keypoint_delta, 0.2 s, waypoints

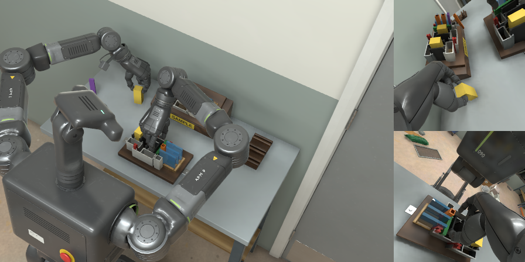R -46 1184 896, 1 100 -1, -51 0 -86, 31, tips 15 15 124, 15 79 125, 7 44 73, -10 39 63, -21 39 57. L -128 1210 1152, 0 100 0, -97 0 23, 14, tips 15 -24 124, 16 -63 125, 6 -43 74, -10 -40 65, -21 -39 59. Base. Camera 1277, 5 78 62, 100 -7 0

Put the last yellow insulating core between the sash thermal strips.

R503491502498500492501500506t500505500i500495500m499500502r500501503l500500503 L500489500513501496487501503t501483495i502516495m500500497r500500497l501500498 B500500500
